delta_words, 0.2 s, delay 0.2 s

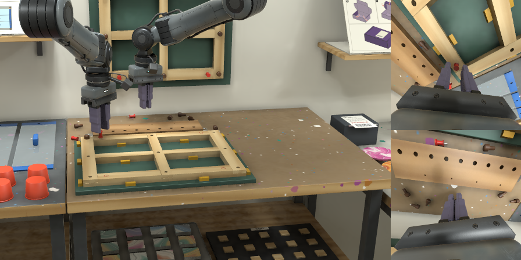R -147 534 1750, -1 100 -1, -87 -2 -50, 7. L -258 544 1559, 0 100 0, -52 0 -85, 26. Base. Camera 608, 1 33 94, 100 -2 0

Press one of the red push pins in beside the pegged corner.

R right 5 up 20 near 35 tipnear 1 ccw 45 tipleft 2 close 6 L right 9 down 5 away 15 B500500500
